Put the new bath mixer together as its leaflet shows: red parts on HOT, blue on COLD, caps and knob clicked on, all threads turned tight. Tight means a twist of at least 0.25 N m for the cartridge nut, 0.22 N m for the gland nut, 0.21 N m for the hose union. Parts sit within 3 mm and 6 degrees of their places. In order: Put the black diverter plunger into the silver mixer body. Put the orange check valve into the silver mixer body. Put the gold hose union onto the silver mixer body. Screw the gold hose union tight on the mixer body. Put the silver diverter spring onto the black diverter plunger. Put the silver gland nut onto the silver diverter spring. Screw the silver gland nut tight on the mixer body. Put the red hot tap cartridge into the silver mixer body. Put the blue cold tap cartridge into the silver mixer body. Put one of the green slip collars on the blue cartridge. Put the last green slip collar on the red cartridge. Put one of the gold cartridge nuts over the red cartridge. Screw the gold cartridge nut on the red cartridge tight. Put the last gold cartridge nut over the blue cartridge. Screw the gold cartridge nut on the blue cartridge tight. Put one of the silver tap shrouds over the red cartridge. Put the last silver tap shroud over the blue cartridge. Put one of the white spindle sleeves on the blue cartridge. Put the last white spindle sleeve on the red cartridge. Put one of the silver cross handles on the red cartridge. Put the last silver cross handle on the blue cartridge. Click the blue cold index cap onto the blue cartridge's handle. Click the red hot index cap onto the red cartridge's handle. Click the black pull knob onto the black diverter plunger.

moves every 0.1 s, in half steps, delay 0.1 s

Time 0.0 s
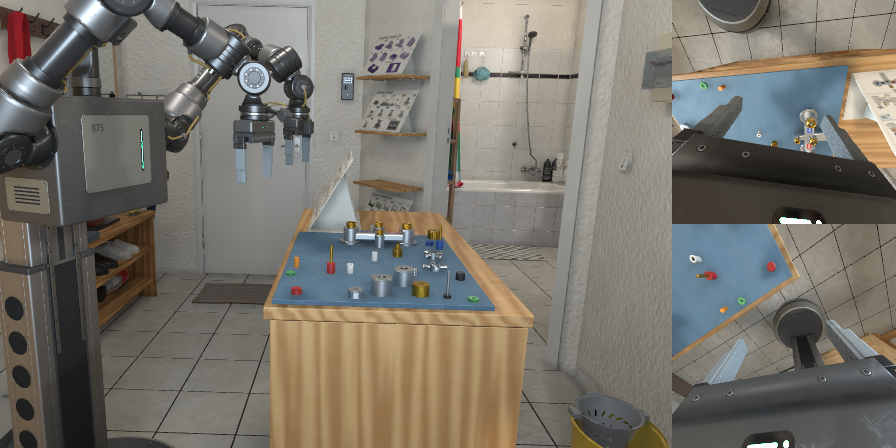C512 R459538551500600500467500406110e403444516 L475538652500600500533500594110e424451686

hold
Re505504493
Re513510484
Re521516475
Re523518474
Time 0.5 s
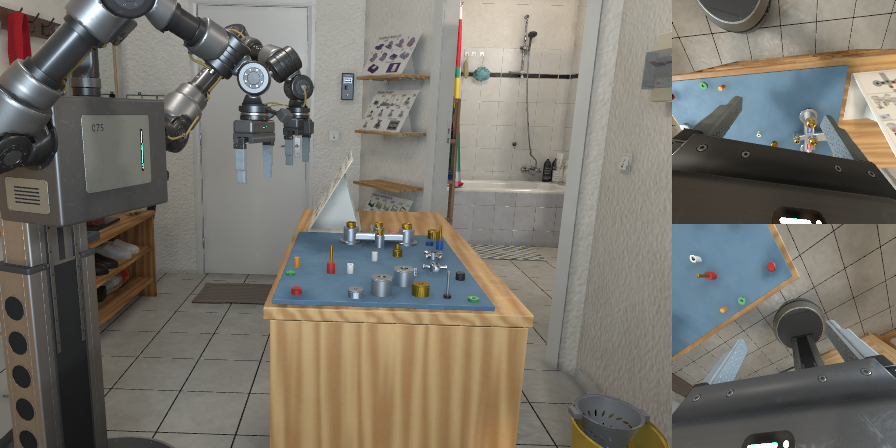C512 R459538551500600500467500406110e404445515 L475538653500600500533500594110e424451686

Re520518477
hold
hold
hold
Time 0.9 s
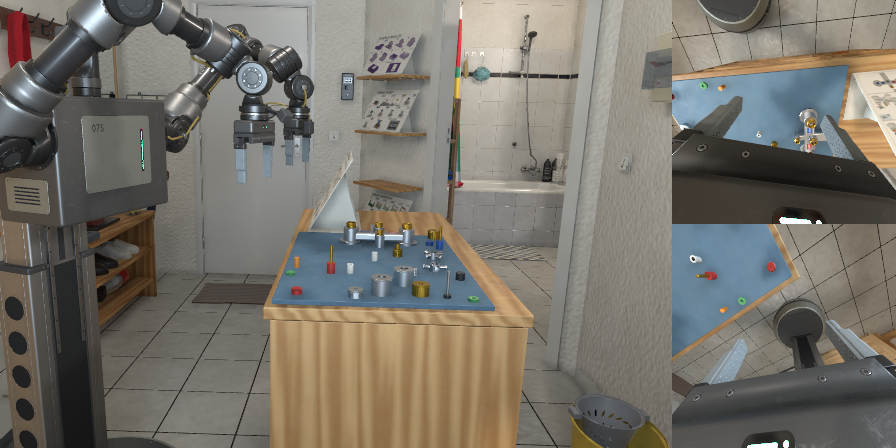C512 R459538551500600500467500406110e408448510 L475538652500600500533500594110e424451686

hold
B502500495
B506500485
B511500472
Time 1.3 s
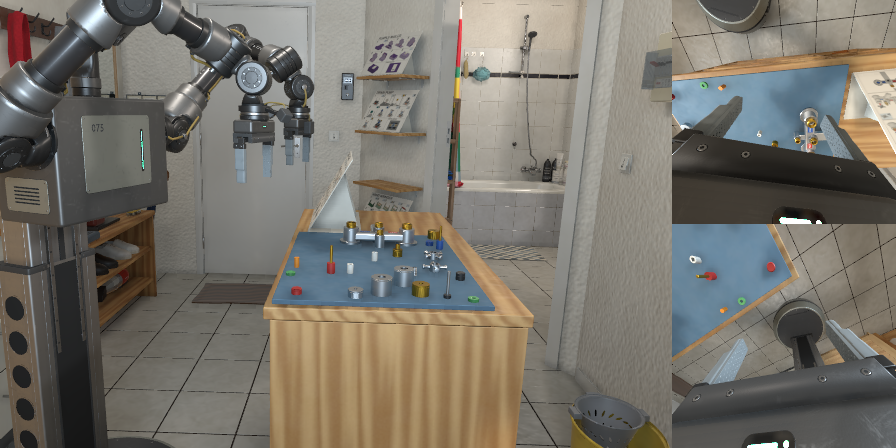C512 R459538550500600500466500406110e408448510 L476538652500600500534500594110e425451686

R503502494 L503500494 B517499460
R503502492 L505500493 B522499448
B526499438
B528498432
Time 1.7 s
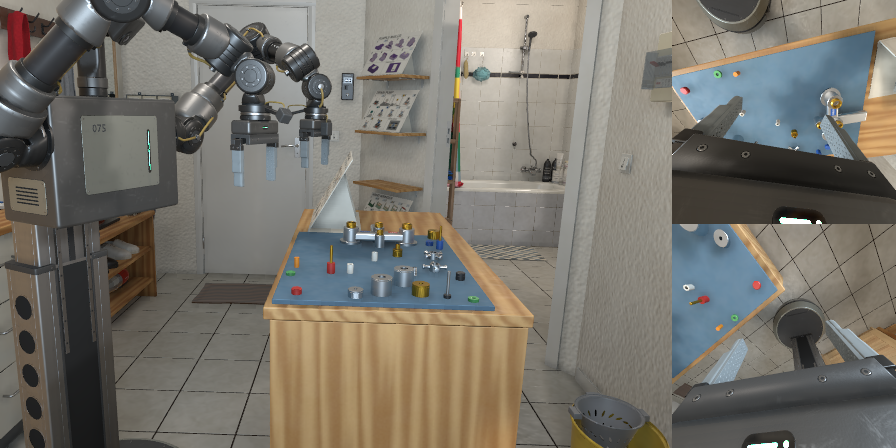C512 R461538536500600500457500410110e407448502 L489538636500600500543500590110e442451675

R498500498 L498498496 B531498424
L498498496 B533498420
B534498420
B535497417
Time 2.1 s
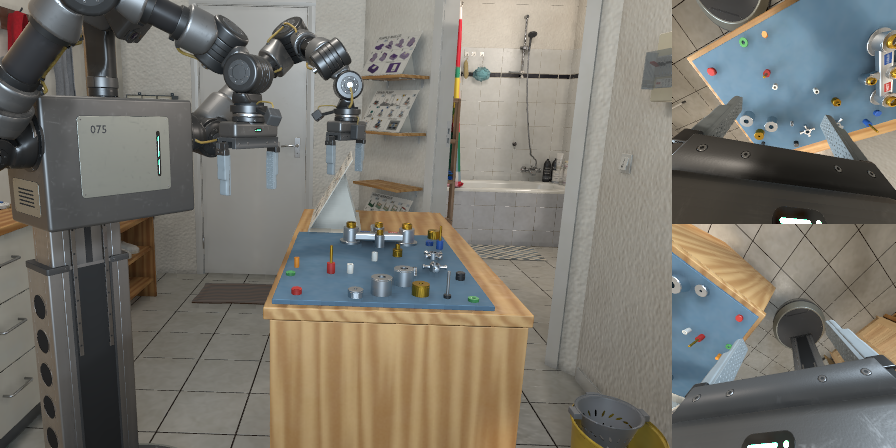C512 R462538504500600500437500423110e402448485 L513538593500600500563500578110e472451647

B533497421
B530498427
B528498435
B525498441
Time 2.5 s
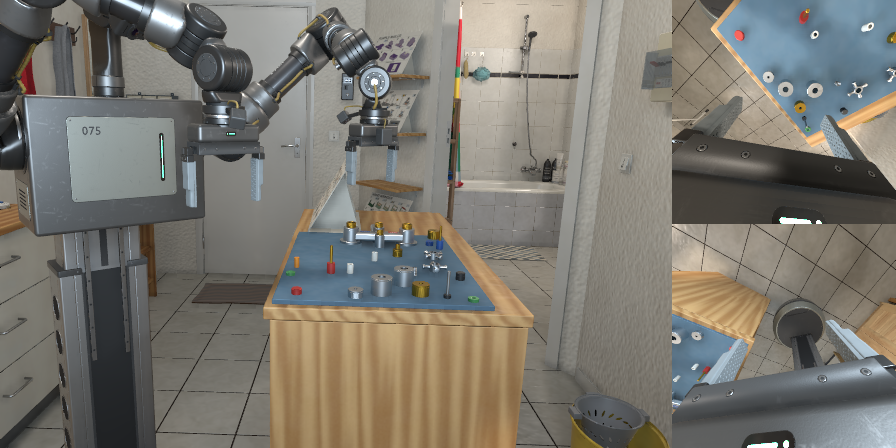C512 R456538474500600500421500438110e392448469 L525538550500600500579500562110e498451611

B521499451
L499500503 B516499463
B510499476
R499496507 B505499487
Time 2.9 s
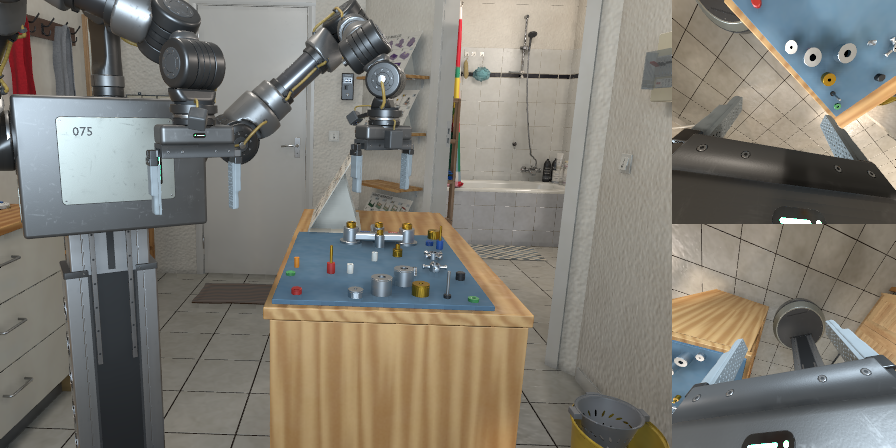C512 R449538457500600500414500449110e385448460 L528538524500600500586500551110e510451585

L499498510
hold
hold
hold
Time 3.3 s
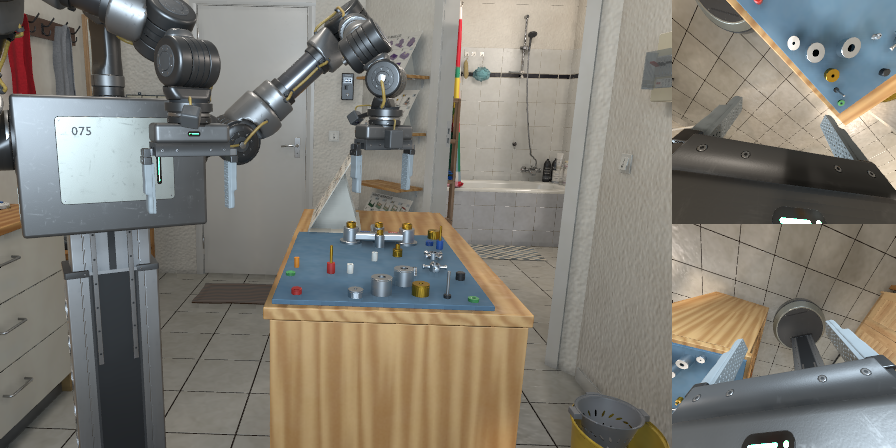C512 R448538457500600500413500450110e384448459 L528538523500600500587500550110e511451582

hold
hold
hold
hold
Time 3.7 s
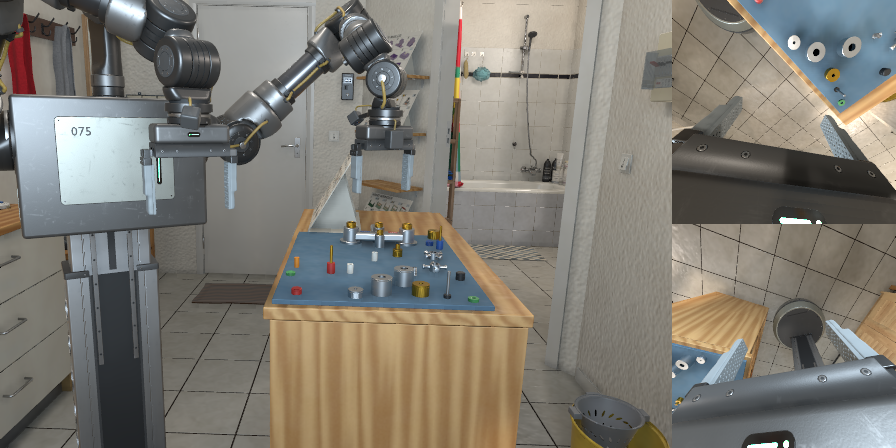C512 R448538456500600500413500450110e384448459 L528538522500600500587500550110e511451582

R501500502
hold
hold
B500500500 E505500
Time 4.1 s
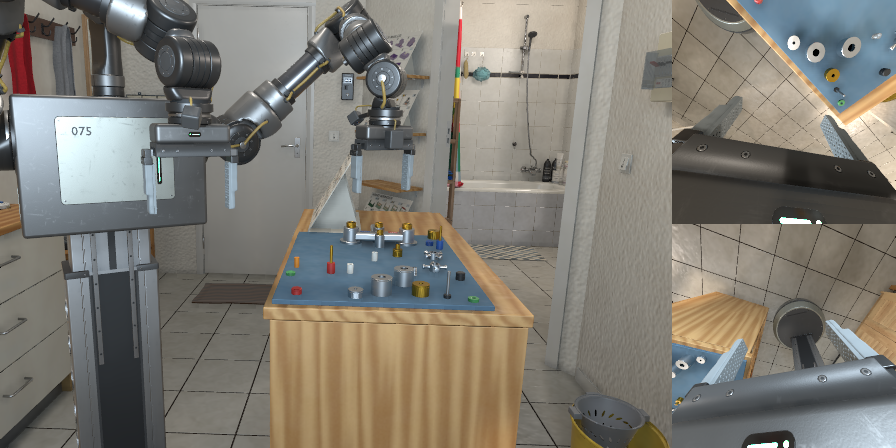C512 R449538457500600500413500450110e384448459 L528538523500600500587500550110e511451582

E526501
E559502
E593504
E617505
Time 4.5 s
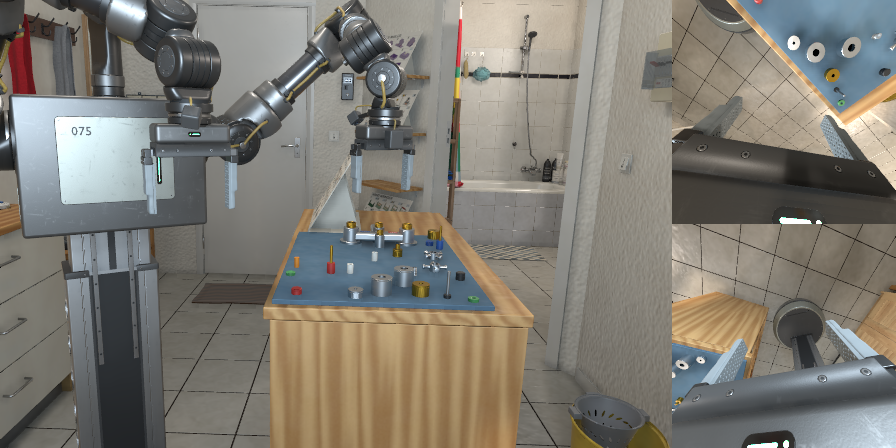C512 R449538457500600500413500450110e384448459 L528538523500600500587500550110e511451582

E623505
E611504
E580503
hold
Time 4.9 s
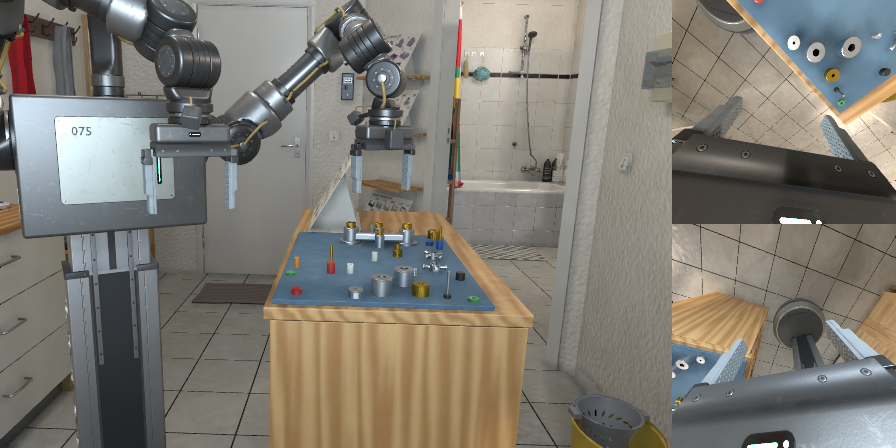C512 R449538457500600500413500450110e384448459 L528538523500600500587500550110e511451582

hold
hold
hold
hold
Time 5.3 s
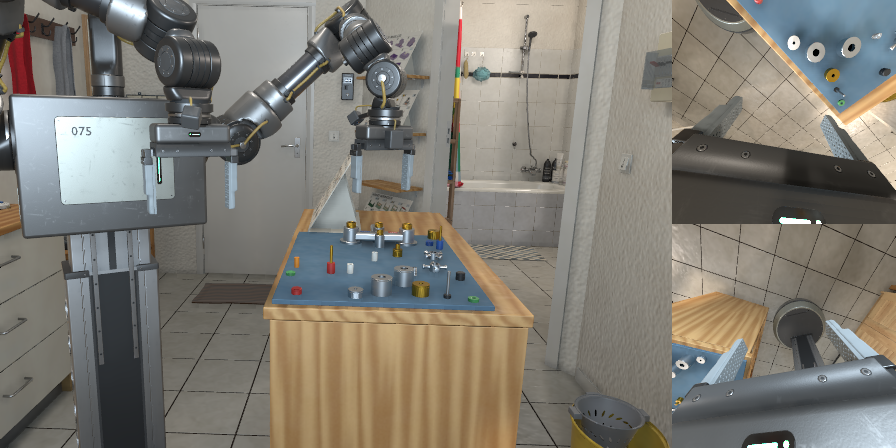C512 R449538456500600500413500450110e384448459 L528538522500600500587500550110e511451582

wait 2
L509508506500504500460
L522520512500508500460
L541536522500512500460
R500500500 L554548529500518500460
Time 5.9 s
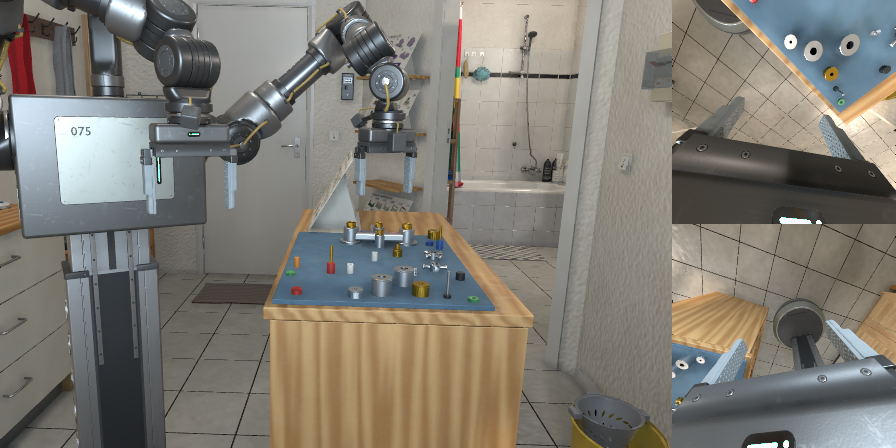C512 R448538456500600500413500450110e384448459 L530540524500600500588500547098e512452582

L570562536500522500460
L582572542500526500460
L589578548500528498468
L589578548500530498500
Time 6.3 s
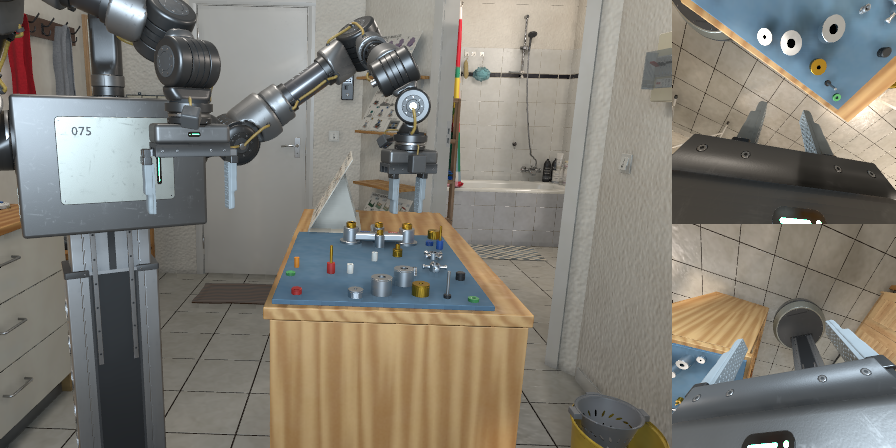C512 R448538456500600500413500450110e384448459 L544552531499600500594501534040e518460584

L589578548500530498500
L589578546500530498500
L583574543500528498500
L572568538500524498500
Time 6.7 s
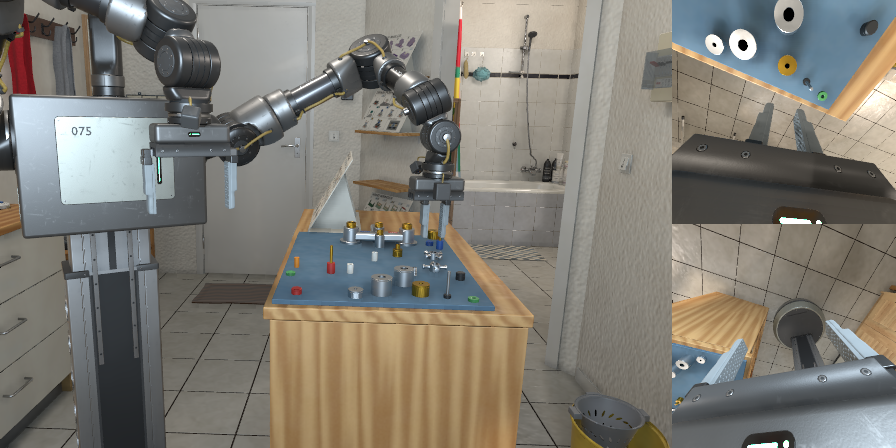C512 R449538456500600500413500450110e384448459 L560567539499600500599501514030e524469584

L554560529498518498500
L535552519498512498500
L517536507
L506522503
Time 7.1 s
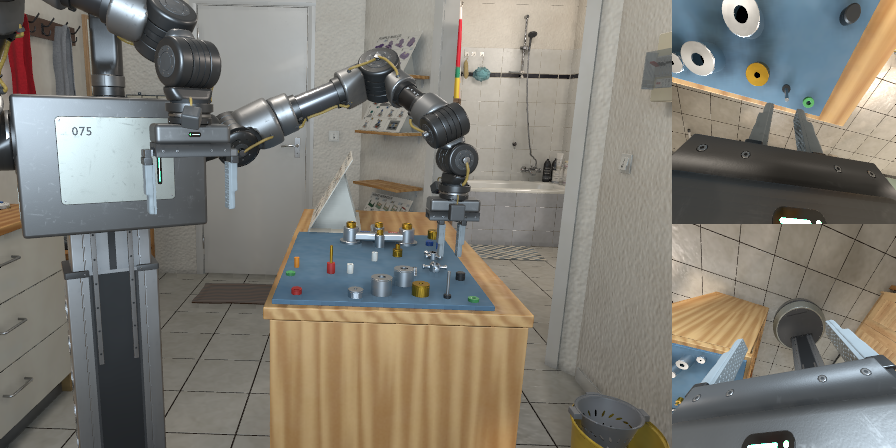C512 R449538456500600500413500450110e384448459 L570578545500600500600500504030e529477583

L500510498
L498504500500500500500
hold
hold
hold
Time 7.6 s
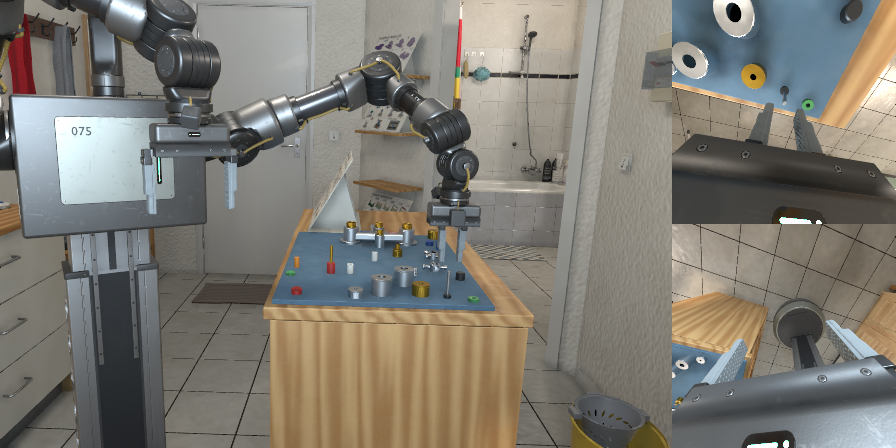C512 R449538456500600500413500450110e384448459 L570581545500600500600500503030e530479582

L500514502
L500530502
L500550502
L502558500
L500558502
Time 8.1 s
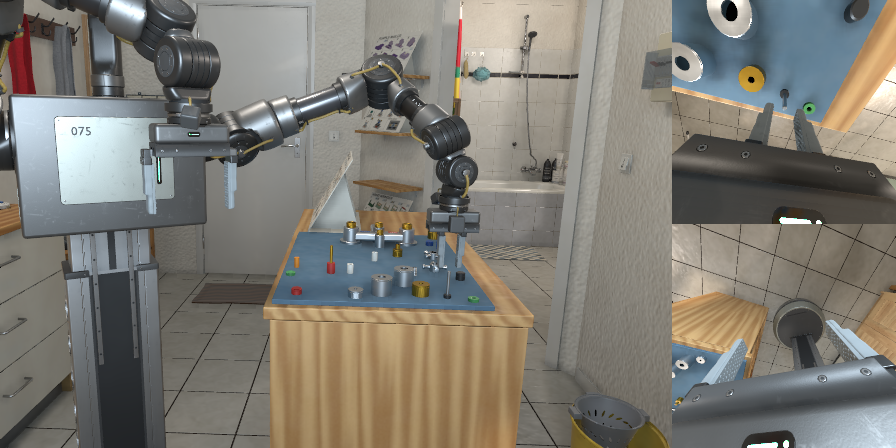C512 R448538456500600500413500450110e384448459 L570585545500600500600500503030e531482582

L500546502
L498528500
L498516500
L498508500
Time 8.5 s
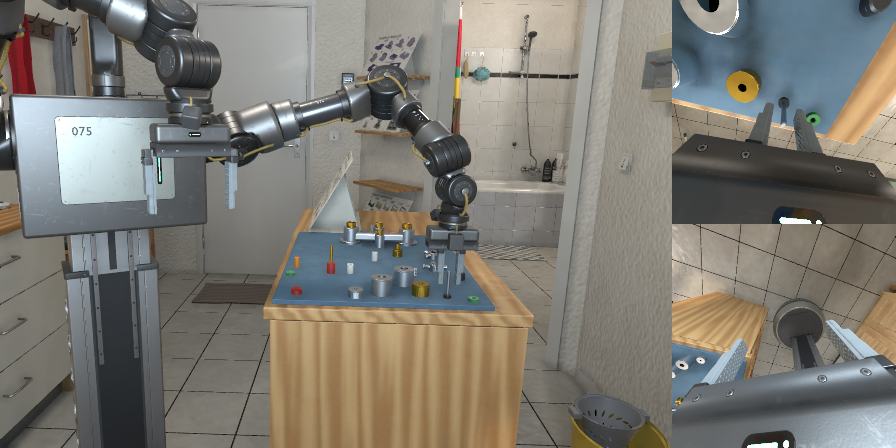C512 R449538456500600500413500450110e384448459 L570595545500600500600500503030e533488581

hold
hold
L500498500500500500470
hold
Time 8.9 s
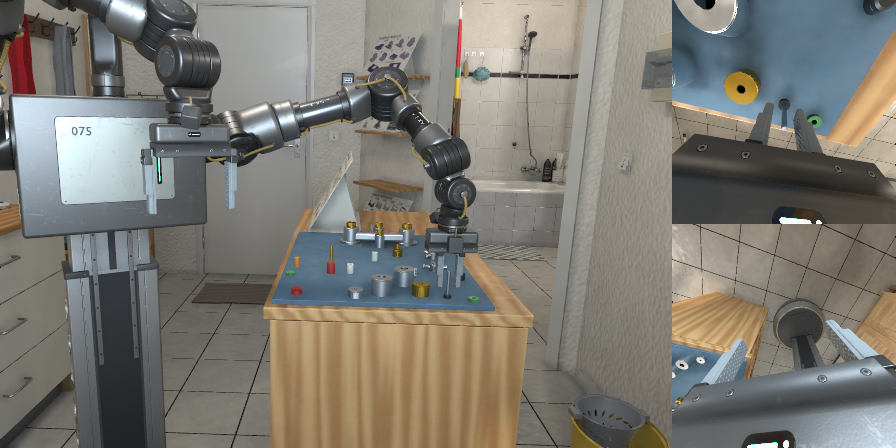C512 R449538456500600500413500450110e384448459 L570596545500600500600500503030e533488581

hold
hold
hold
hold
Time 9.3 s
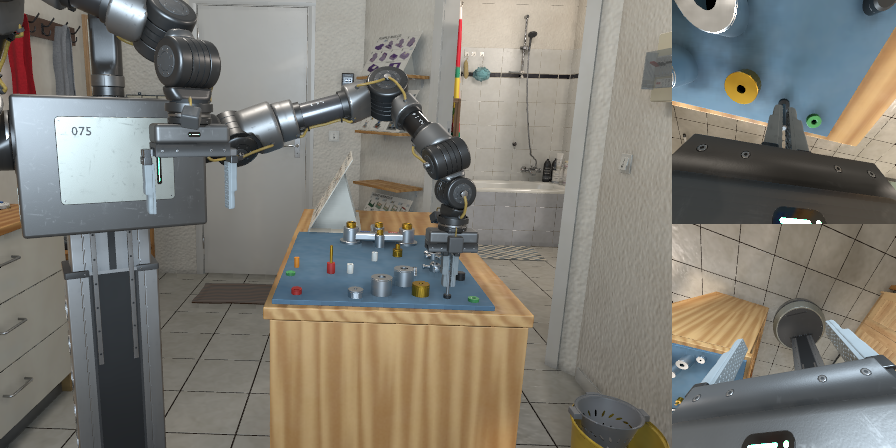C512 R449538456500600500413500450110e384448459 L570596545500600500600500503006e533488581

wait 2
L500486500
L500470500
L498448500
L498436500e483456503
L498436500e484458501
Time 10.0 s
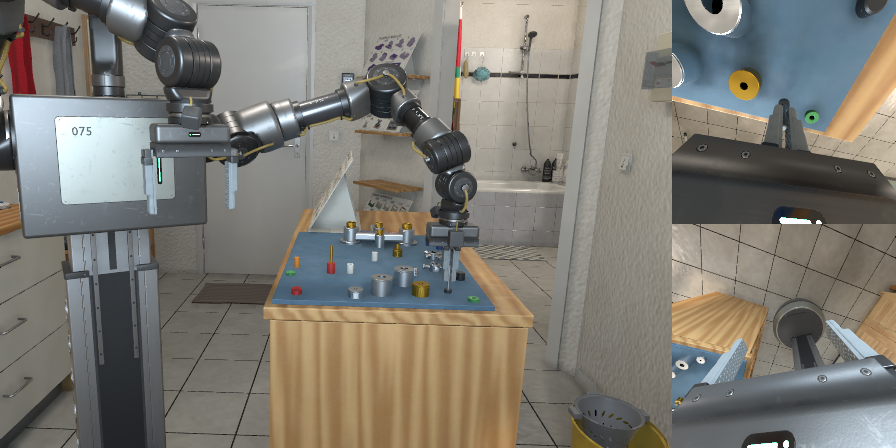C512 R449538456500600500413500450110e384448459 L571591545500600500600500503006e532486582

L500448500
L500472500
L500490500
L500500500
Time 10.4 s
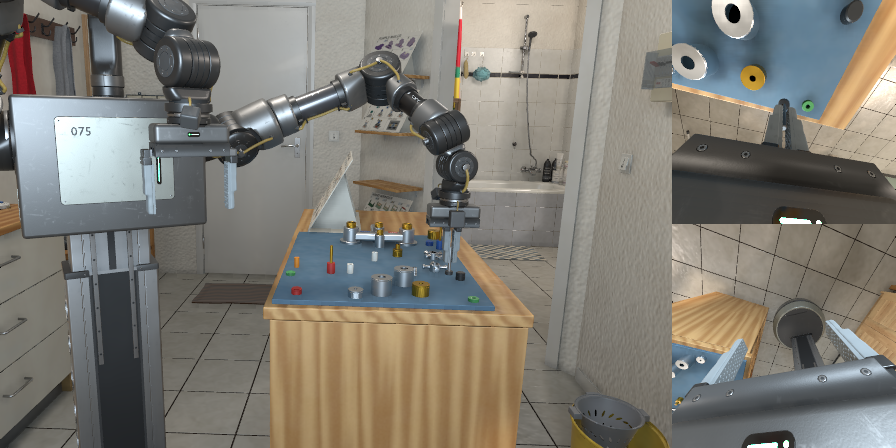C512 R448538456500600500413500450110e384448459 L570581545500600500600500503006e530479582

hold
hold
B498500499
B493500495
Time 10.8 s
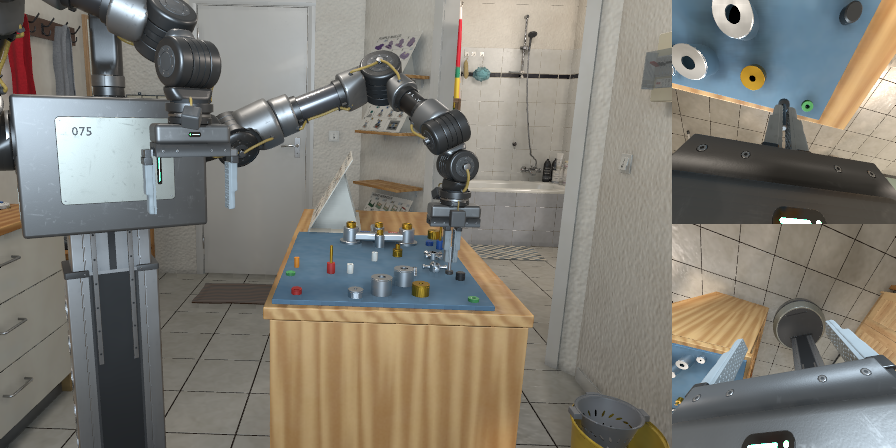C512 R449538456500600500413500450110e384448459 L571581545500600500600500503006e530479582

B485500488
B476500481
B468501474
R493496503 L496494501 B461501468
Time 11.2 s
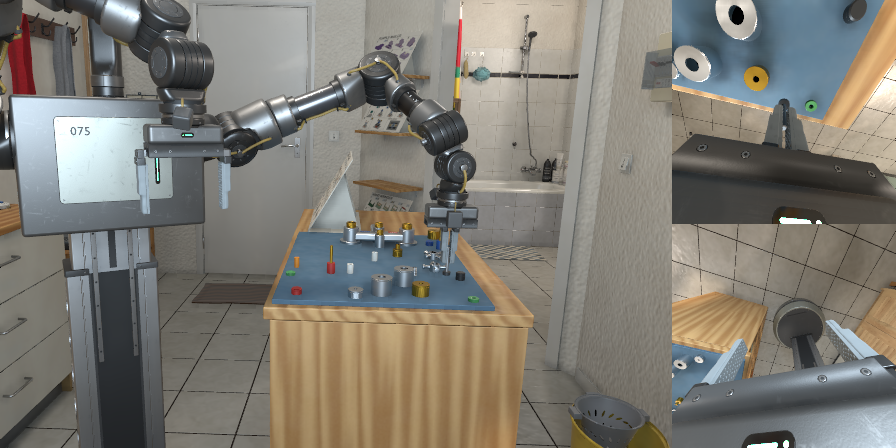C512 R446538458500600500412500452110e379448464 L569581545500600500600500501006e528479583

L496496499 B454502464
B446502460
B441502456
B436503453
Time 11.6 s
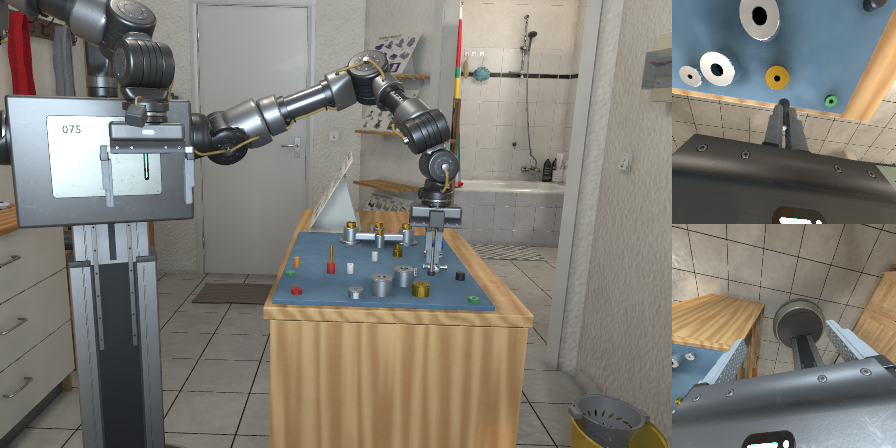C512 R429538467500600500408500460110e362448481 L560581542500600500600500492006e522479584

R498498504 L498498502 B432503448
B428504446
L498498500 B427504446
B426504445
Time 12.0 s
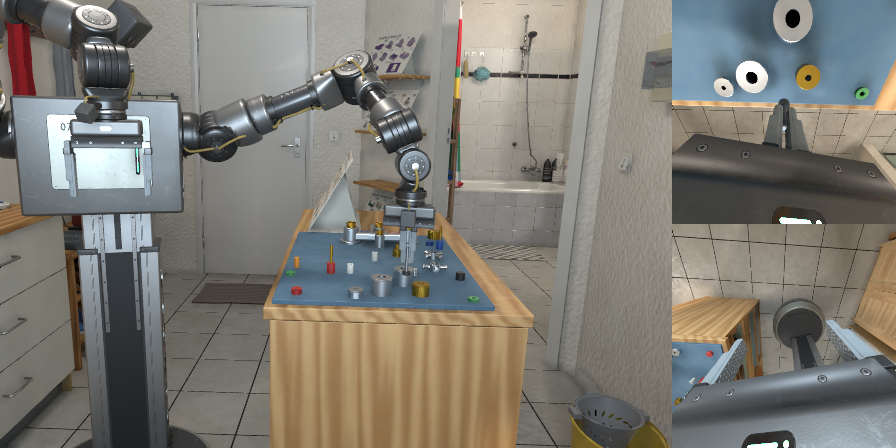C512 R402538488500600500403500475110e340448509 L543581541500600500597500476006e514479588

B424504445
B424504445
B427504447
B430504448
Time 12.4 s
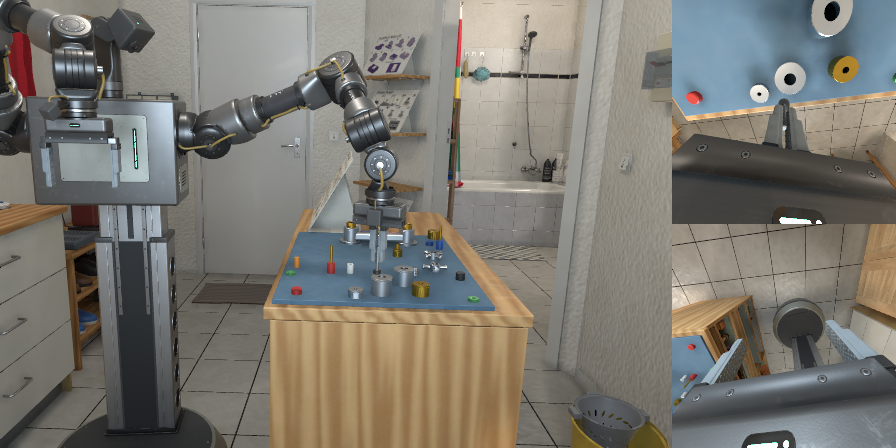C512 R382538510500600500401500489110e321448544 L529581542500600500593500463006e506479593

B432503450
B437503455
B441503457
B448502461
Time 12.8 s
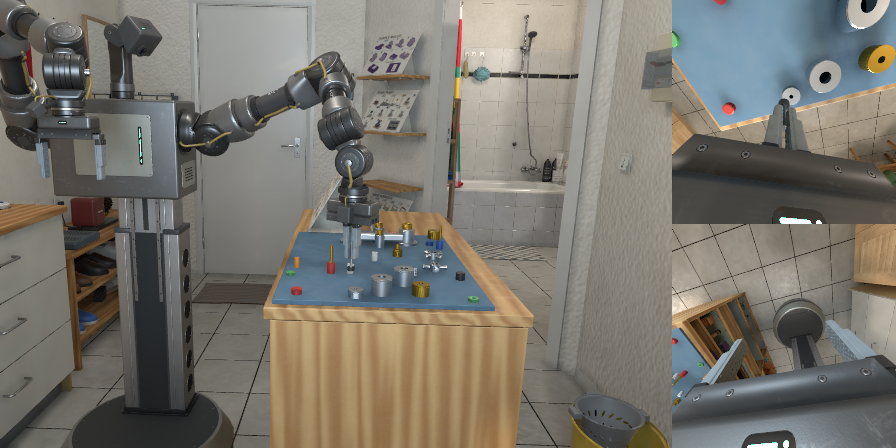C512 R362538539500600500400500506110e310448577 L513581547500600500585500448006e499479600

B453502467
R501502497 B461502472
L501502497 B469501476
L502502499 B477501485
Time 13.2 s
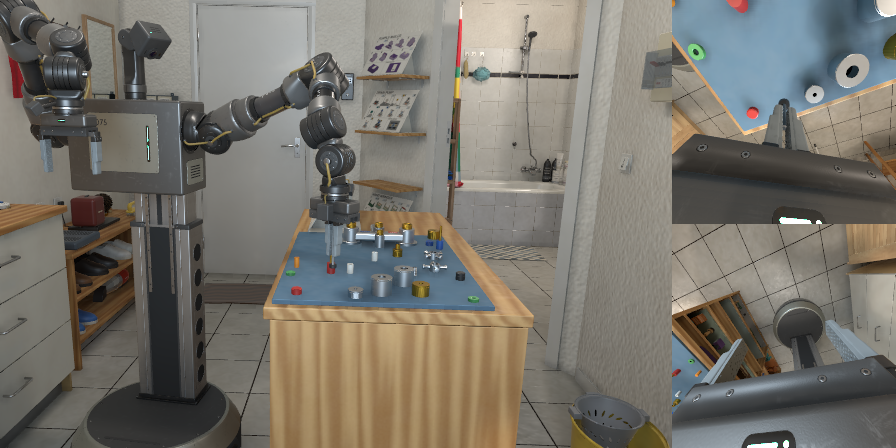C512 R352538559500600500401500516110e304448602 L503581550500600500579500439006e495479605

R503502496 L503502501 B485501490
hold
hold
hold
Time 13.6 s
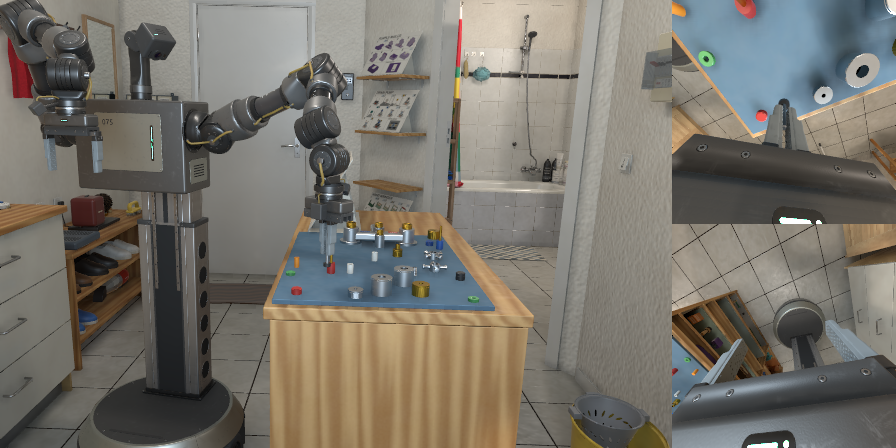C512 R350538566500600500402500519110e303448610 L501581553500600500578500437006e494479607

hold
hold
hold
hold
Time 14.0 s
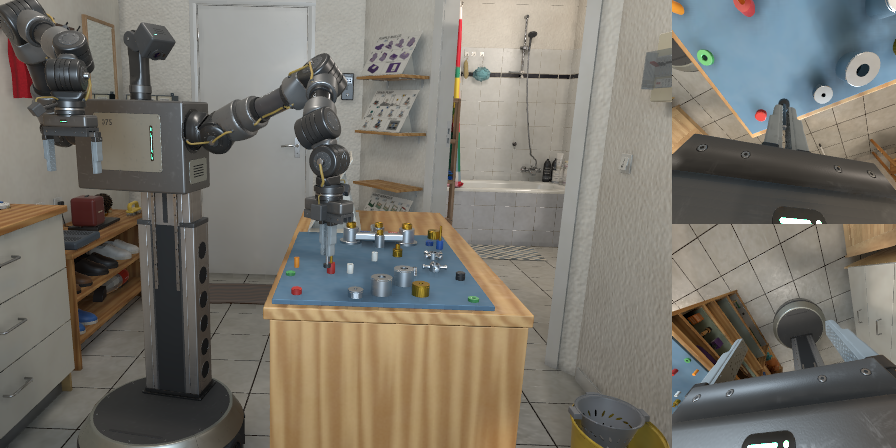C512 R350538565500600500402500519110e303448610 L500581553500600500578500437006e494479607

hold
hold
L505498513 B500500500
L513496530
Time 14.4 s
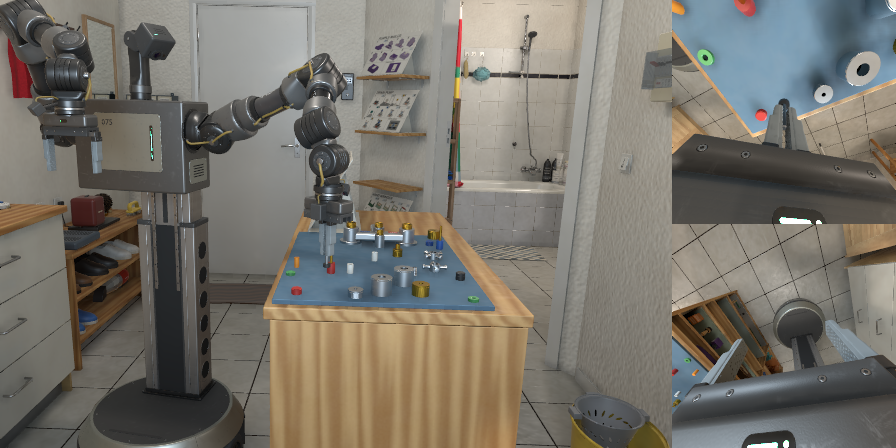C512 R350538565500600500402500520110e303448610 L500581552500600500577500437006e494479607

L523494551
L532494567
L541492587
L545492601e523484588
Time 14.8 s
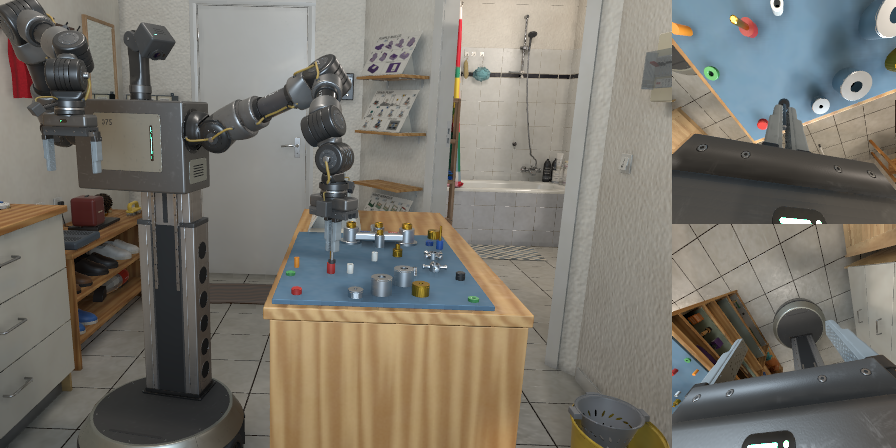C512 R350538566500600500402500520110e303448610 L504580560500600499577500437006e498479615

L546490612e514472591
L546490615e504464586
L546490615
L544490616
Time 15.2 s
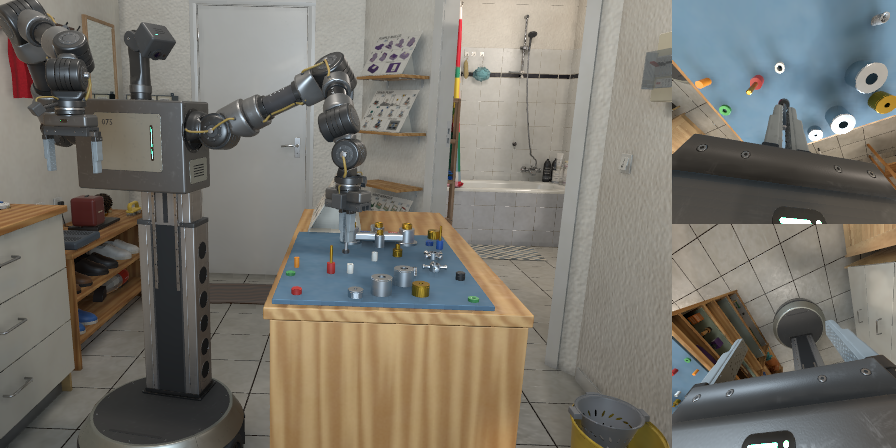C512 R350538566500600500402500520110e303448610 L512579577500600499577500437006e501475632

L542490617
L541490615
L540490616
L538490617
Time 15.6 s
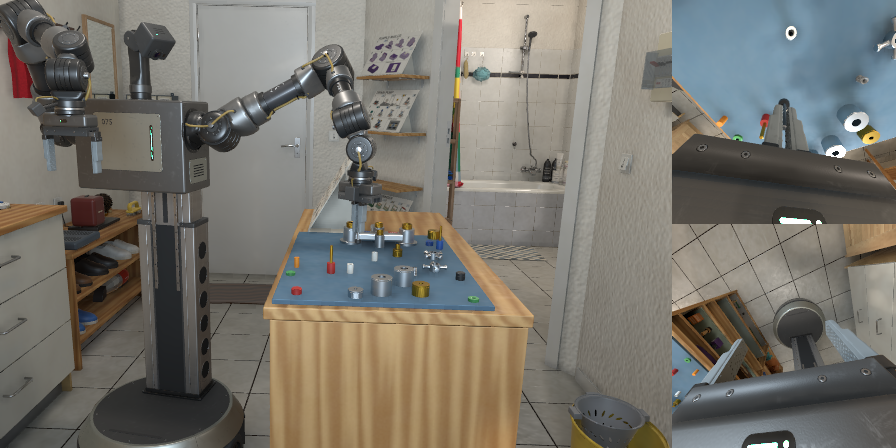C512 R350538566500600500402500520110e303448610 L521577601500600500577500437006e500469647

L536490618
L535490616
L533490617
L532490618
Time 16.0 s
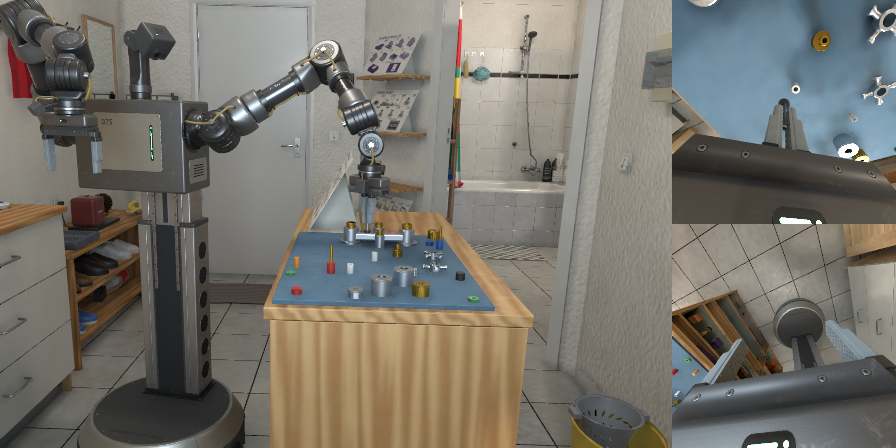C512 R350538566500600500402500520110e303448610 L528575623500600499577500437006e496464661

L530488619
L527490618
L525490619
L522490617
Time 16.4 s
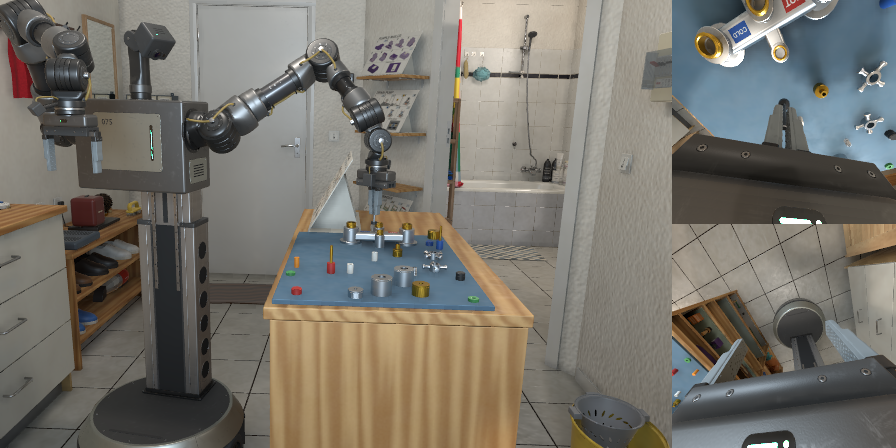C512 R350538566500600500402500520110e303448610 L534574646500600499577500437006e492462672

L521490608
L517494597
L514502575
L510512557
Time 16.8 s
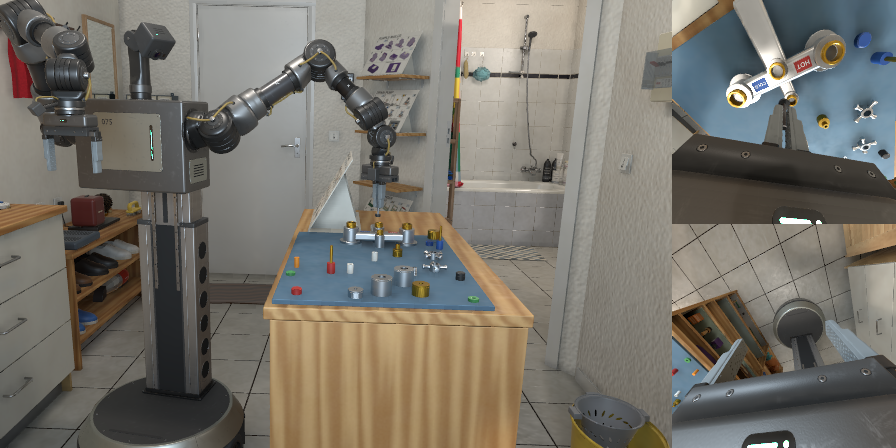C512 R350538566500600500402500520110e303448610 L539572667500600499577500437006e489462681

L507518535
L504522519
L501518506
L499512503
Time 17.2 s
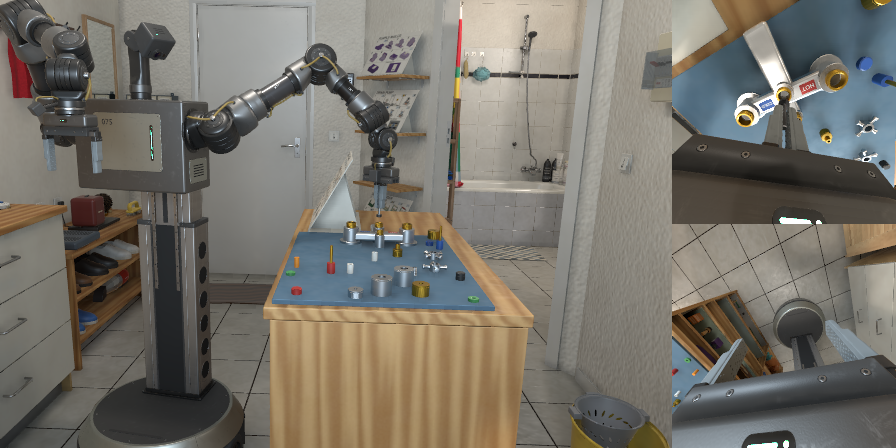C512 R350538566500600500402500520110e303448610 L540575675500600500577500437006e489465684

L498506501
hold
hold
L500500500
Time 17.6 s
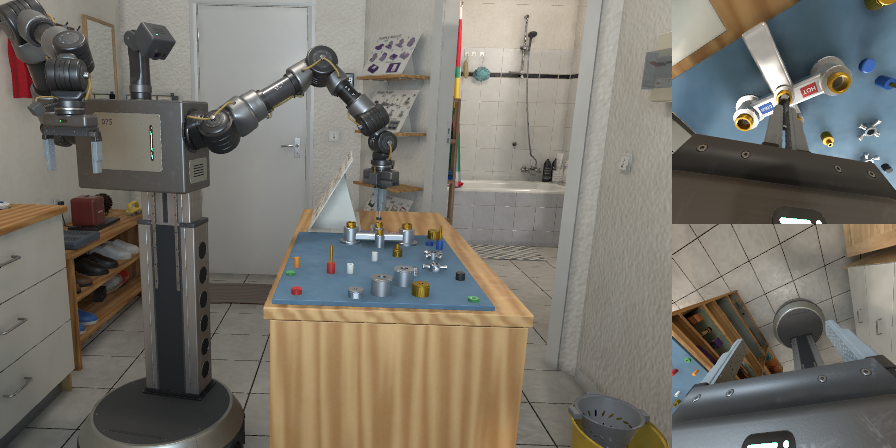C512 R350538566500600500402500520110e303448610 L540577675500600500577500437006e490466685

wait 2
L500502500
L501504502
L501506502
L501510502
L500512500
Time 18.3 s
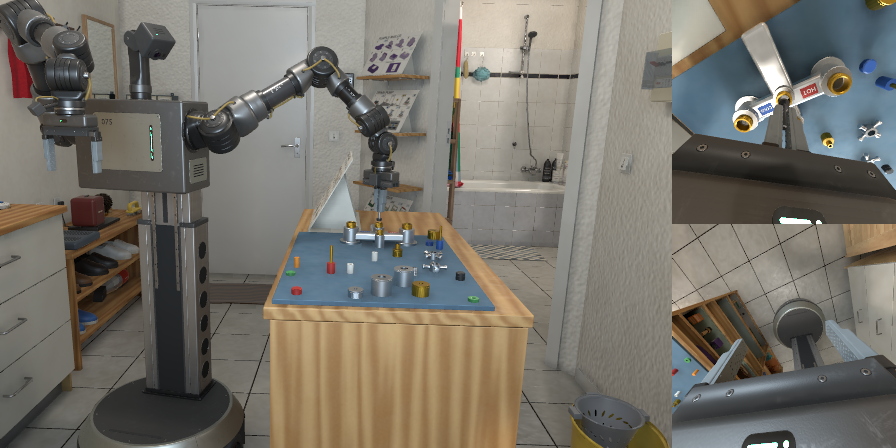C512 R350538566500600500402500520110e303448610 L540578675500600500577500437006e491466685

L500512500
L500512500
L498512501
L498514501
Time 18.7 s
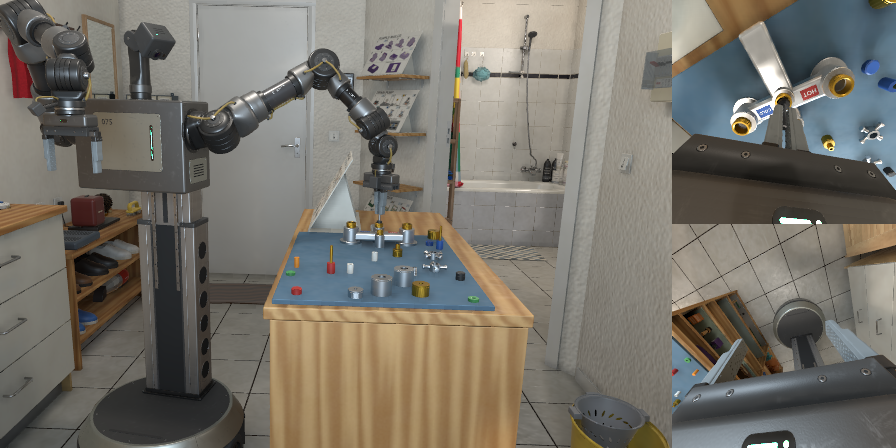C512 R350538566500600500402500520110e303448610 L540580675500600500577500437006e491468685

L498512501
L499512498
L500512500
L500512500
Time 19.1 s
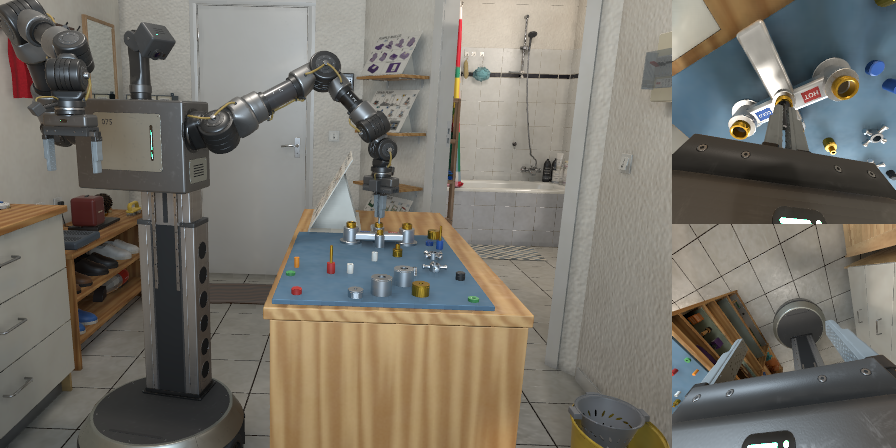C512 R350538566500600500402500520110e303448610 L540583675500600500577500437006e492470685

L500512500
L500512500
L498512501
hold
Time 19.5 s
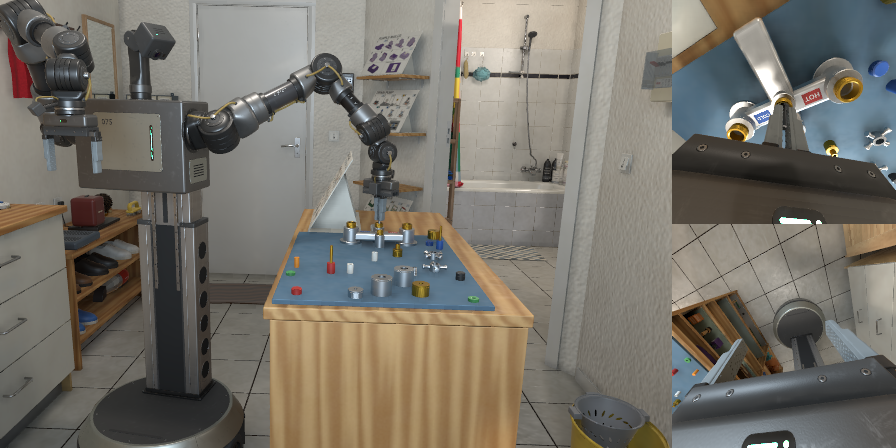C512 R350538566500600500402500520110e303448610 L540585675500600500577500437006e493471685

hold
hold
L500500500500500500500
hold
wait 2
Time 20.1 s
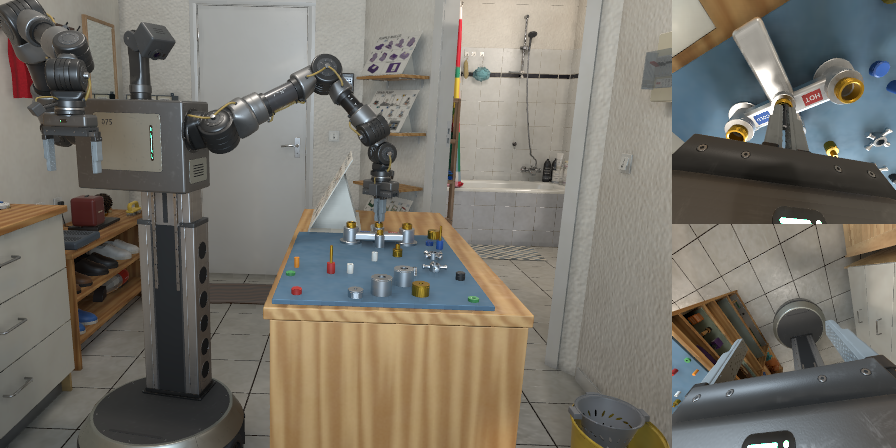C512 R350538566500600500402500520110e303448610 L540586675500600500578500437006e493472685

L500500500500500500512
hold
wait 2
L500500500500500500516
L497492499
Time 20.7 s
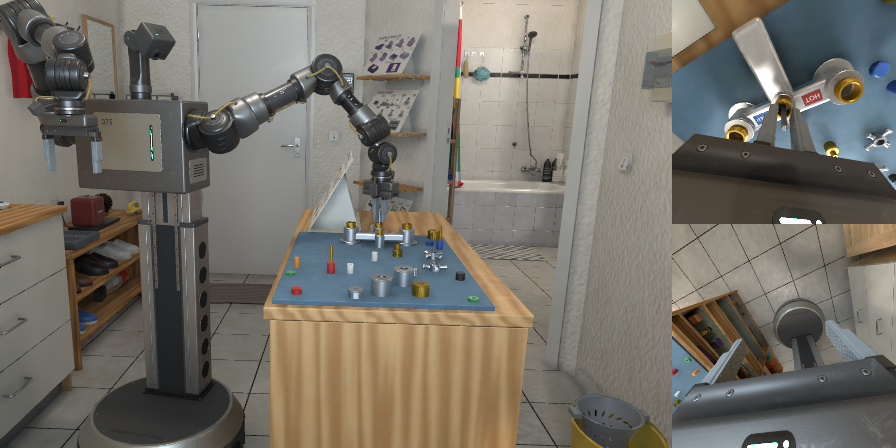C512 R350538566500600500402500520110e303448610 L541586675500600500578500437018e493472685

L493482495
L479474484500504500500
L461476469500508500500
L442484448500514500500
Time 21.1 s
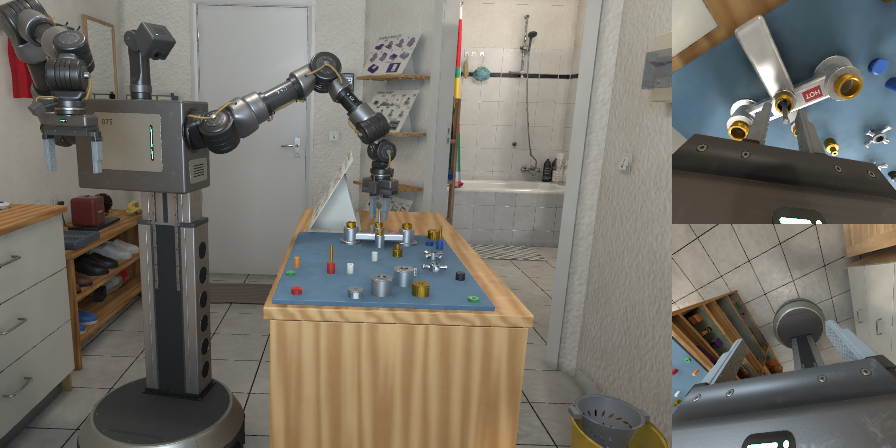C512 R350538566500600500402500520110e303448610 L539583674500600500577500436034e492469685

L426496432500516500500
L417502421500518500500
L416506415500518500500
L417506414499520503500
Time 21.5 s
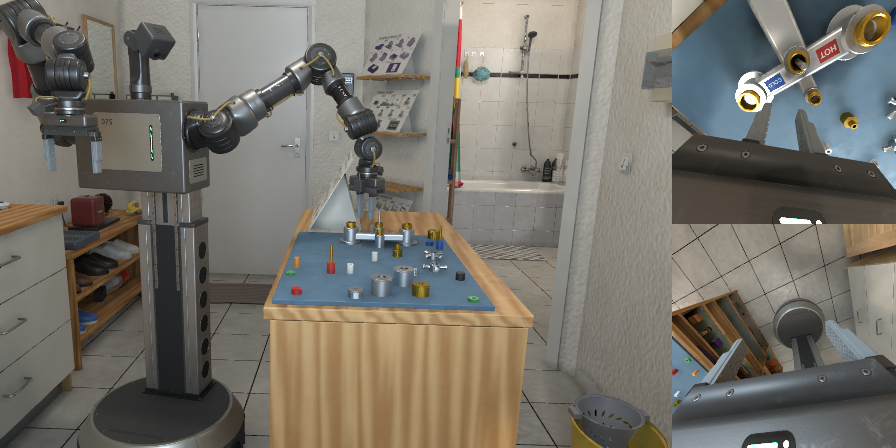C512 R350538566500600500402500520110e303448610 L527582663501600500571500429034e489464683

L421506412499520503500
L423504411498520501500
L423504408500520500500
L426506409500520500500
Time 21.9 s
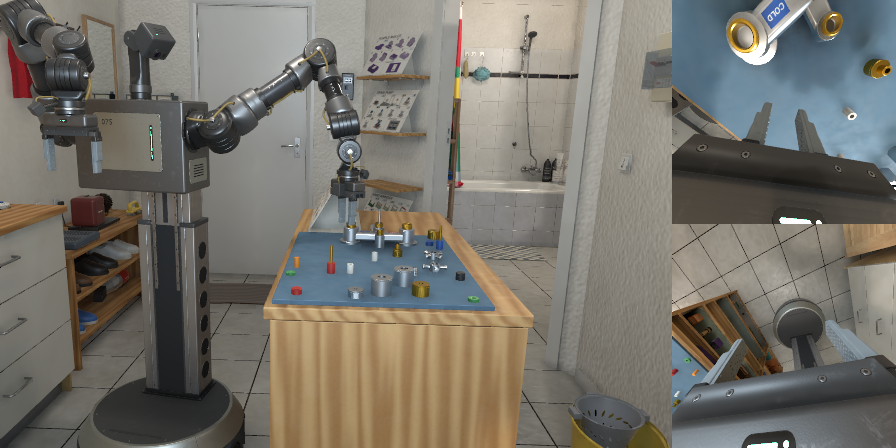C512 R350538566500600500402500520110e303448610 L513583648500600500562500422034e490461676

L429506405500520500500
L430506404498518501500
L431506401498518501500
L435506401498518501500
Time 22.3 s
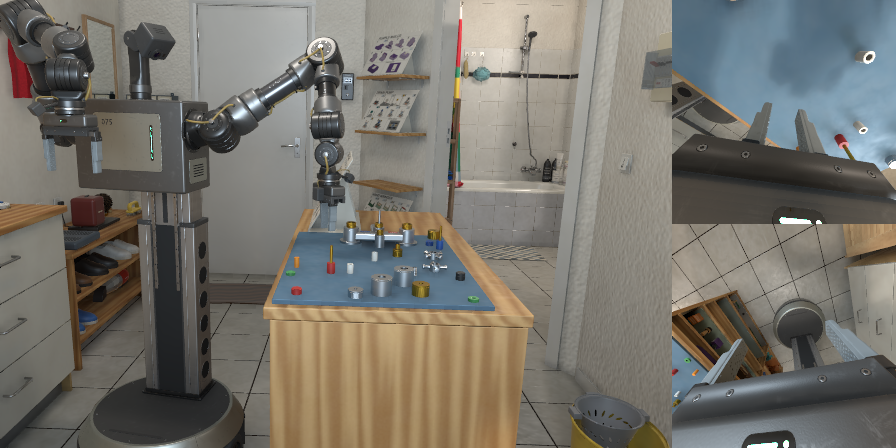C512 R350538566500600500402500520110e303448610 L499584631500600500552500414034e494462664

L439506399500520500500
L442506404500518500500
L447508408500518500500
L458514425498514501500
